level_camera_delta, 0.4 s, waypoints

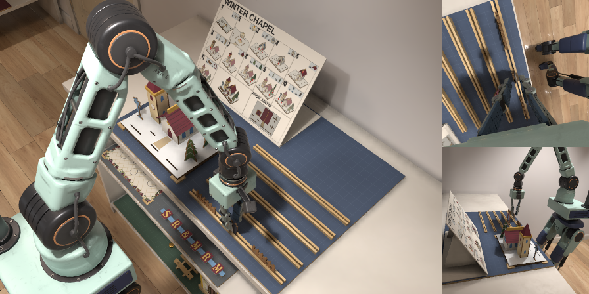R 27 1017 608, 0 100 -1, -75 0 -66, 22. Base. Camera 1914, 0 77 64, 100 0 0

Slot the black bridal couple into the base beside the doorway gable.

R500504500500500500500 B500500500
